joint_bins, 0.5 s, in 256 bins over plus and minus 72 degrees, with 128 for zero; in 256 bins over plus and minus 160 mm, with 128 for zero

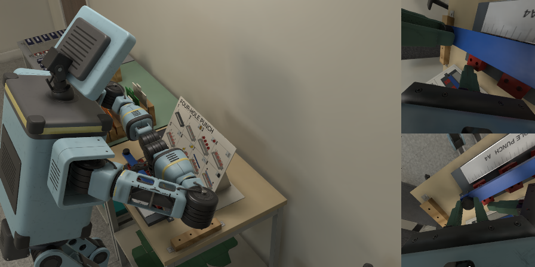R joints 89 46 -91 137 69 -90 110, 301 -161 105, -1 -1 -100, 31 95 -1, 26. L joints 85 20 -99 105 63 -33 90, 362 -115 63, -1 -73 -68, -1 68 -73, 0. Torso joints 456. Base. Camera -164 -1276 1280, 40 69 -60, 85 -52 -4

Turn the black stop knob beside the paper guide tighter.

128 128 128 128 127 128 128 96 142 140 129 145 143 117 123 1 129 128 128 128
